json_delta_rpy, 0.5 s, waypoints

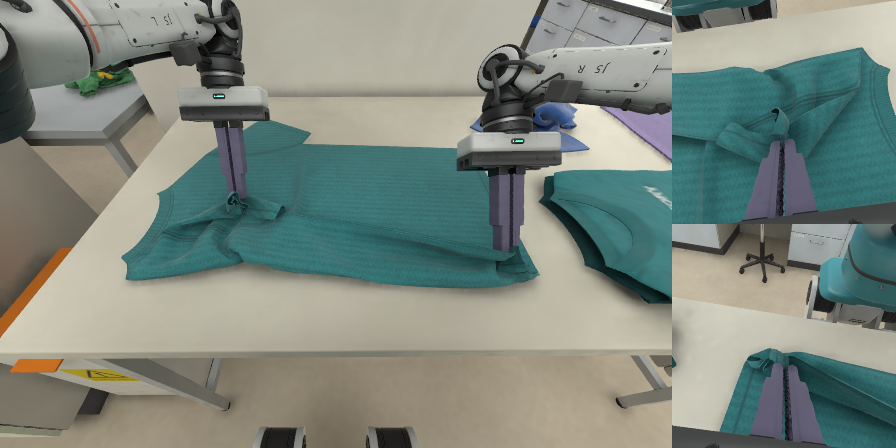R 385 -258 858, -73 -2 -68, -2 100 0, 4. L 502 177 865, -50 -1 -87, -2 100 0, 4. Base. Head 0 49. Camera 148 0 1179, 66 0 -75, 0 -100 0

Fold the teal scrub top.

{"right": {"position": {"x": -0.9, "y": -0.4, "z": 0.9}, "rotation": {"roll": 0.0, "pitch": -0.6, "yaw": -0.4}, "grip": 0.41}, "left": {"position": {"x": -0.2, "y": 0.0, "z": 0.1}, "grip": 0.34}}
